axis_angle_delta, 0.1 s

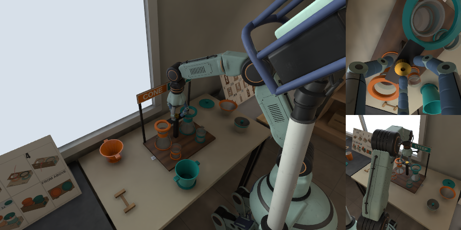R 498 148 178, 0 0 -100, -100 -1 0, 42, tips 0 -29 146, 25 15 147, -25 14 147. Base. Camera -103 675 841, 59 -49 -64, -64 -77 0

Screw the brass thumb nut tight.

position: 0.0 0.0 0.0; rotation: 0.04 -0.10 -0.99 0.3; gripper: 2.8; thumb: 0.0 1.2 0.0; index: -1.0 -0.6 0.0; middle: 1.1 -0.6 0.0
base: 0.0 0.0 0.0
